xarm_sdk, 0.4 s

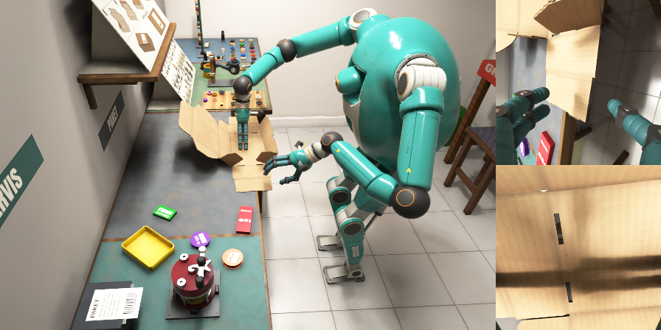R 526 -106 -3, 1 1 -100, -1 100 1, 126, tips 0 -102 125, 12 102 129, -12 102 128. L 417 195 36, 72 -12 -68, -69 -9 -72, 70, tips 0 44 145, 12 -42 147, -12 -43 147. Base. Camera 550 1109 838, -3 -77 -63, -100 4 0
right.set_servo_cartesian([525.7, -105.9, -2.7, 179.5, 0.5, -179.7])
right.set_gripper_position(850)
right.move_thumb(0.0, -102.3, 125.3)
right.move_index(11.5, 102.2, 128.6)
right.move_middle(-11.5, 102.3, 128.5)
left.set_servo_cartesian([417.3, 194.7, 35.9, -133.5, -8.5, -91.8])
left.set_gripper_position(470)
left.move_thumb(0.0, 44.5, 145.5)
left.move_index(11.5, -42.3, 146.8)
left.move_middle(-11.5, -42.5, 146.9)
base.move(0.0, 0.0, 0.0)

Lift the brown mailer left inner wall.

right.set_servo_cartesian([523.7, -106.9, -9.5, 180.6, 0.0, -179.6])
right.move_thumb(0.0, -100.2, 127.3)
right.move_index(11.5, 99.9, 130.8)
right.move_middle(-11.5, 101.7, 128.2)
left.set_servo_cartesian([410.6, 196.5, 13.4, -125.8, 0.5, -87.5])
left.set_gripper_position(471)
left.move_thumb(0.0, 43.8, 145.1)
left.move_index(11.5, -43.1, 146.9)
left.move_middle(-11.5, -43.3, 146.9)
base.move(0.1, 0.0, 0.0)
